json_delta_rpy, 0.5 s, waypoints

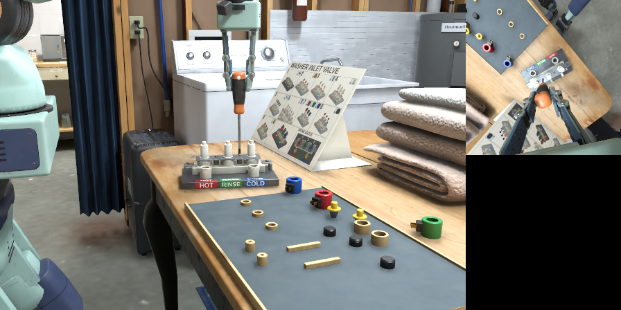R 503 299 1003, 1 2 -100, -90 43 0, 32. Camera 160 -765 1112, 28 93 -25, 96 -29 0

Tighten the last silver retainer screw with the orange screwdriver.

{"arm": {"position": {"x": 2.6, "y": 0.0, "z": -5.1}, "rotation": {"roll": -0.8, "pitch": 0.9, "yaw": -54.0}, "grip": 0.00}}
